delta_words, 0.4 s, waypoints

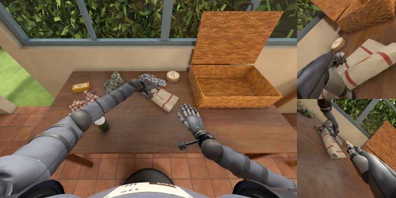R 202 581 277, -3 93 38, -8 -38 92, 30, tips 55 104 74, 26 143 97, 4 153 102, -18 145 98, -40 123 85. L 30 613 522, 12 99 12, -69 17 -70, 96, tips 15 11 123, 21 -102 125, 4 -104 125, -13 -105 122, -28 -103 103. Base. Head 0 52. Camera 663, 0 79 62, 100 0 0

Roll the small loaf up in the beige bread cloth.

R right 0 open 1t500500500i500500500m500500500r500499500 L right 3 down 18 away 3 tipaway 0t500500500i500498500m500500500r500500500l500500500
